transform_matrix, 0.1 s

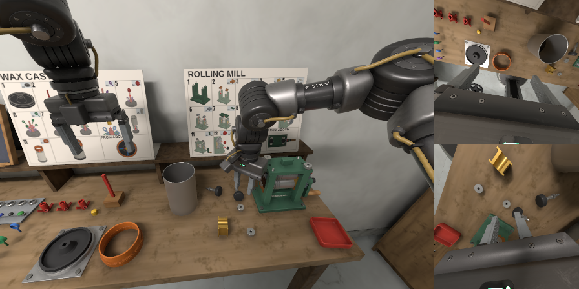R 504 -130 109, 0 0 -100, 64 77 0, 34. L 486 227 293, 0 0 -100, 0 -100 0, 110. Base. Camera 140 -9 497, 85 -8 -52, -10 -100 0
right matrix: -0.769 0.640 0.001 0.504 0.640 0.769 -0.002 -0.130 -0.002 -0.001 -1.000 0.109; gripper: 0.034
left matrix: 1.000 0.000 -0.001 0.486 0.000 -1.000 0.000 0.227 -0.001 0.000 -1.000 0.293; gripper: 0.110
base: 0.000 0.000 0.000

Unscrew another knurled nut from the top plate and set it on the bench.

right matrix: -0.313 0.950 0.000 0.506 0.950 0.313 -0.002 -0.133 -0.002 -0.001 -1.000 0.152
left matrix: 1.000 0.001 0.000 0.486 0.001 -1.000 0.000 0.227 0.000 0.000 -1.000 0.293
